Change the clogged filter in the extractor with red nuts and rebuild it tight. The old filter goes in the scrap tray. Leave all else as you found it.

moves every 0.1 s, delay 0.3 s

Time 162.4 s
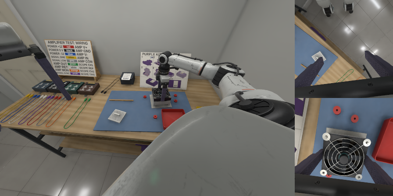C543 R525618385500600500507500400120e580552334 L429548290500600500430500428128e408493219 E453543

R493472496
R486476493
R478486489
R472495487
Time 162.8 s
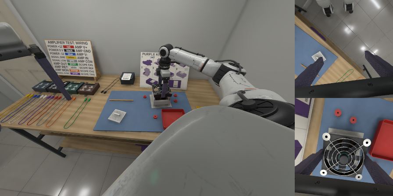C543 R525608385500600500507500400120e580550335 L429548290500600500430500428128e408493219 E453543

R470499485
R470500485
R470500485
R470500485
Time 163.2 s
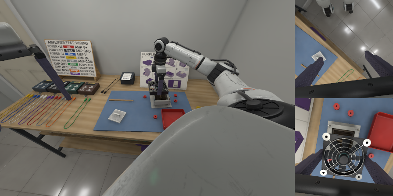C543 R516601381500600500507500400120e575551337 L429548290500600500430500428128e408493219 E453543

R469499485e479503505
R470499485e481499505
R471503486e481501504
R473508487e480504503
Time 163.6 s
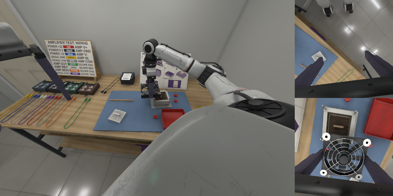C543 R503602375500600500507500400120e566555340 L429548290500600500430500428128e408493219 E453543

R480518490
R488526494
R494530497
R498531499
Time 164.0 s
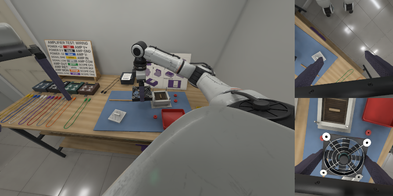C543 R490603369500600500507500400120e557555342 L429548290500600500430500428128e408493219 E453543

R500529499
R501526500
R500523500
R500521500
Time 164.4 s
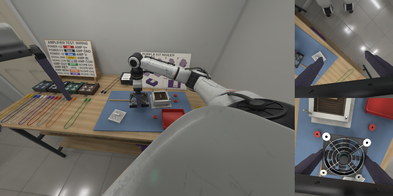C543 R486618367500600499507499400120e556562340 L429548290500600500430500428128e408493219 E453543

R500518500
R500514500
R500511500
R501509500500500500510
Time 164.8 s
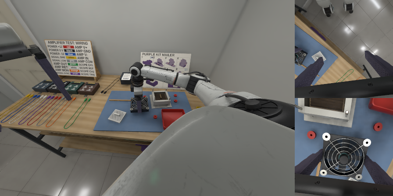C543 R487627367500600500507500400120e556564339 L429548290500600500430500428128e408493219 E453543

hold
R500501500
hold
hold
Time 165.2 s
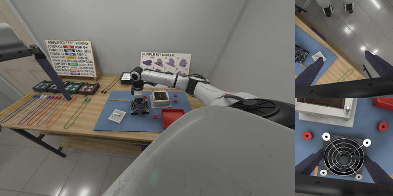C543 R487633367500600500507500400120e556566338 L429548290500600500430500428128e408493219 E453543

hold
hold
hold
hold
hold
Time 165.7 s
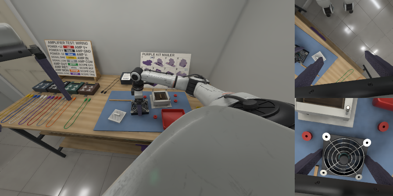C543 R487633367500600500507500400128e556566338 L429549290500600500430500428128e408493219 E453543

R500487500
R500474500
R500462500
R501455500500500500460
R510455505500500500460
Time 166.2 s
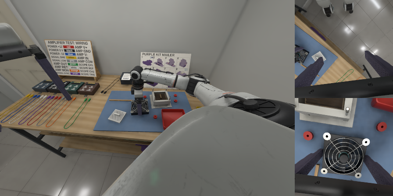C543 R487630367500600500507500400128e556566338 L429548290500600500430500428128e408493219 E453543

R521462510500500499460
R532478516
R541493520500500500460
R545499522500500500460
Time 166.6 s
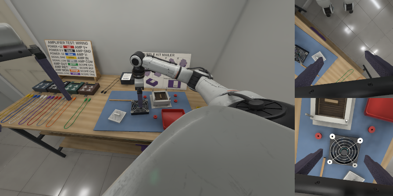C543 R490611369500600500507500400128e557560340 L429549290500600500430500428128e408493219 E453543

R545500523500500500460
R542501521500500500460
R538501519500500500460
R531504515500500499463
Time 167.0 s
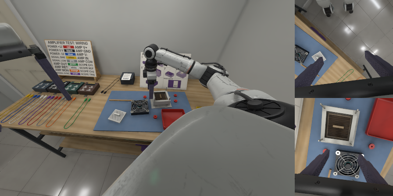C543 R508607377500600500507500400088e569554339 L429548290500600500430500428128e407493219 E453543

R524506512
R513505507
R504501502
hold
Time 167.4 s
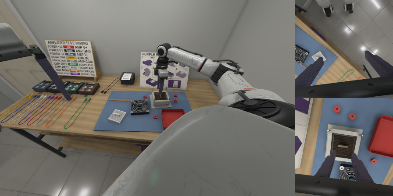C543 R523609384500600500507500400048e579550335 L429548290500600500430500428128e407493219 E453543

R500500500500500500500
hold
hold
hold
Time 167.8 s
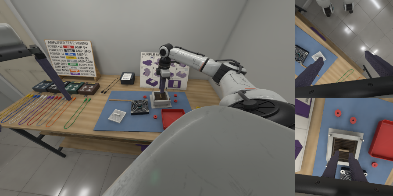C543 R526609385500600500507500400030e580549335 L429548290500600500430500428128e408493219 E453543

R499505499500478500500
R499510499500456500500e501497500
R500513500500449500500
R501513501500449500500
R500515500500449500500
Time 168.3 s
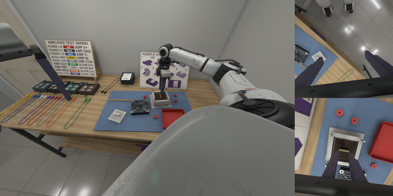C543 R525610385500600500520500402030e580549335 L429548290500600500430500428128e408493219 E453543

R500516500500449500500
R500515500500448500500
R500513500500452501500
R500511500500470501500
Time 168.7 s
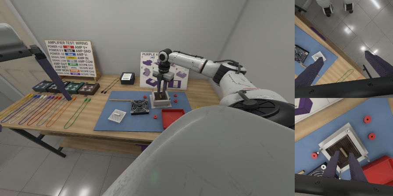C543 R525616385500600500583500444030e580550335 L429549290500600500430500428128e408493219 E453543

R500510500
R500508500
R500506500500500500470
hold
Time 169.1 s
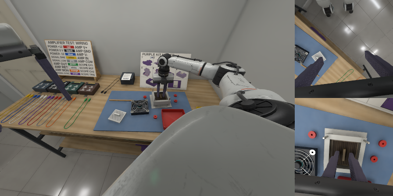C543 R526622385500600499600500506030e580551334 L429549290500600500430500428128e408493219 E453543

hold
hold
hold
hold
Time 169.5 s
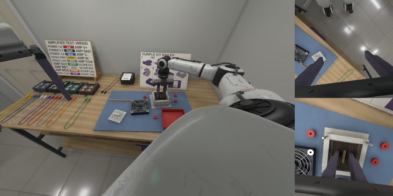C543 R525625385500600500600500507030e580552334 L429549290500600500430500428128e407493219 E453543

hold
hold
R500494500
R500487500
R500479500
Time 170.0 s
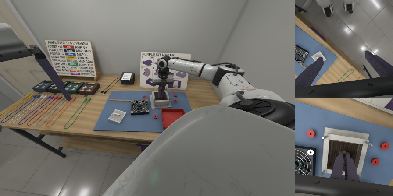C543 R525625385500600500600500507007e580552334 L429549290500600500430500428128e408493219 E453543

R500473500
R500466500
R501464498
R506469486500501500500
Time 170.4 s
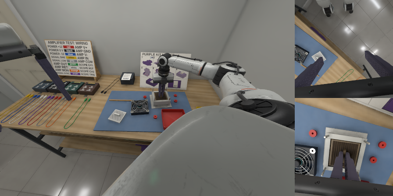C543 R525620385500600500600500507007e581550334 L429549290500600500430500428128e407493219 E453543

R511478472
R515488462500501500500
R517496457499502500500
R517500454
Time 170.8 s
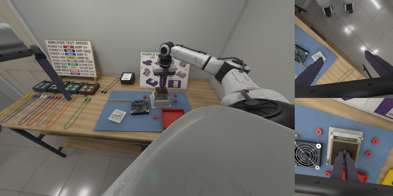C543 R526605383500600500600500506007e583546334 L429549290500600500430500428128e408493219 E453543

R517501454499501500500
R517501454499502500500e524470472
R517502455e521474471
R516509458499502500500e517477473
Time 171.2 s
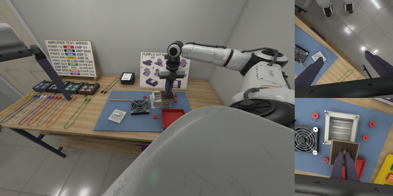C543 R533602365500600501600500504007e597534324 L429549290500600500430500428128e407493219 E453543

R514518464
R509526478499501500500
R504531490499502500500
R501528497
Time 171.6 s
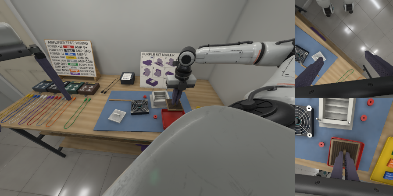C543 R540604345500600501600500502007e606521312 L429548290500600500430500428128e408493219 E453543

R500522500500501500500
R500512500
hold
hold
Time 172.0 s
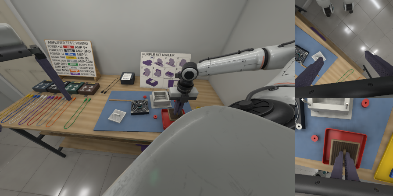C543 R543616339500600500600500500007e606520311 L429549290500600500430500428128e408493219 E453543

hold
R500507501
R500515501
R499519500
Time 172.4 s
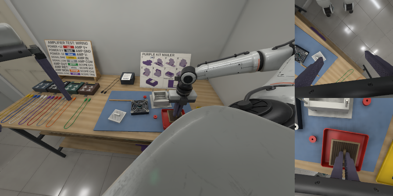C543 R543619339500600500600500499007e605521312 L429549290500600500430500428128e408493219 E453543

R500519499
R500515500
R500511500500500500523
R500506500
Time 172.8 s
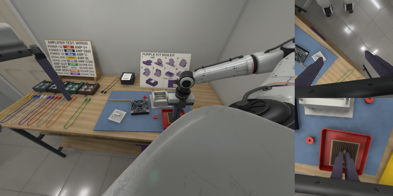C543 R542627339500600500600500499007e604523315 L429549290500600500430500428128e408493219 E453543

hold
hold
hold
hold
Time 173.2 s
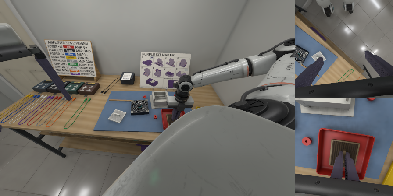C543 R542630339500600500600500499007e603524316 L429549290500600500430500428128e408493219 E453543

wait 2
R497489500
R492478501500502500500
R478477502501512500500
R464483503500523500500
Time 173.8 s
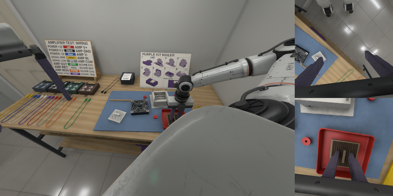C543 R542629339500600499600500499030e603524316 L429549290500600500430500428128e408493219 E453543

R455491505500527500500
R451498505500528500500
R449500505500528500500
R449500505500528500500
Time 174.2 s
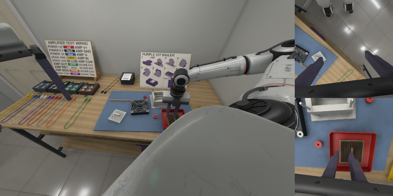C543 R531620340500600500597500476030e598533323 L429549290500600500430500428128e407493219 E453543

R449501504500528500500e455535522
R449501504501527500500e452528519
R449500505501527500500
R449500505500528501500
